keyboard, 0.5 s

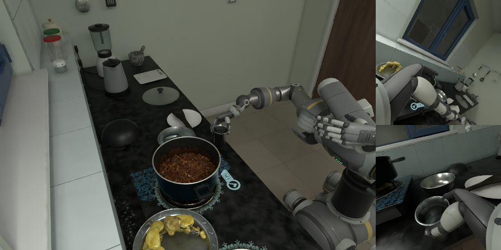R 140 804 1032, -16 59 -79, -98 0 20, 64, tips 13 4 105, 18 84 106, 3 77 105, -10 78 102, -23 79 90. L 392 426 595, -26 19 94, 96 10 25, 81, tips 13 10 103, 18 -89 104, 3 -89 105, -11 -90 102, -24 -88 86. Camera 877, -2 59 81, 100 3 0

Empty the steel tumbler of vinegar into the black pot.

R> r13 x18 thumb 1 9 -1 index 0 -4 0 middle 0 -5 0 ring 0 -3 0 little 0 -2 1
